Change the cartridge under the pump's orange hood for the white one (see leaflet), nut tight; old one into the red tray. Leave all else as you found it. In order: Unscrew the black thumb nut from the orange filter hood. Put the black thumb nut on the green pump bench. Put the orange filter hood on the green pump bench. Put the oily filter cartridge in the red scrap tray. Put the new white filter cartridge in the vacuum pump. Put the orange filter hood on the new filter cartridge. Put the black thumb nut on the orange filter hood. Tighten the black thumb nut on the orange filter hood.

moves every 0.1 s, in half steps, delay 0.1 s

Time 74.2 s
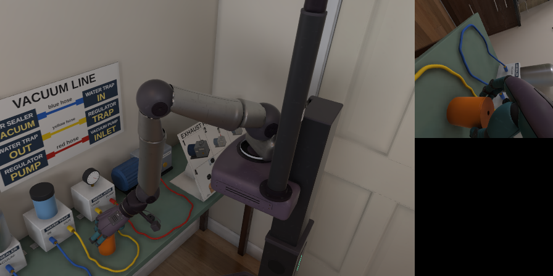C533 R429734458463587533432500426055t515511624i524581625m506581625r490540567l479539559e474601455

Rt501518498i500492499m500495499r500500497l500500497
Rt501522497i499490499m500491498r500500497
Rr500500497l501500497
R503496501t502521497i499488499m500489498r500500497l501501498
R503476501r500500497l501501498
R505452504r500500497l500500498
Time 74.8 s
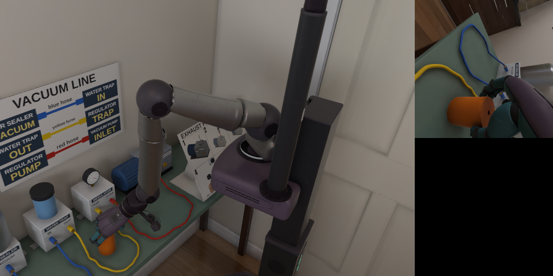C533 R429734458463587533432500426051t515514624i524580625m506581625r490540562l479540555e475600455

R512428523500506500500r500500497l500500498
R520418546500512500500
R529424571500518500500r500501497l500501498
R537436589500522500500
R540444599500526500500
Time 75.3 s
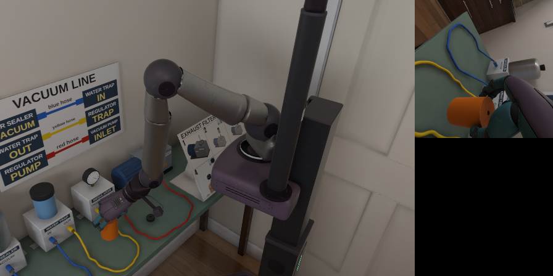C533 R433719467466587536427500432051t515514624i524579625m506580625r490540558l479541552e481585461

R542446602500526500500r500501499l500501499
R541448601500526500500
R542448602500526500500
R540448601500526500500r499501499
R537448605500528500500
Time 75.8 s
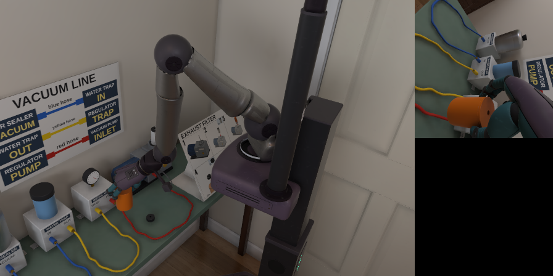C533 R442707490474587542414499448051t515514624i524579625m506580625r490542557l478542551e487573473

R534448604502528499500
R533448605502526499500
R531448606500526500500
R527450608500526500500
R524450610500526500500
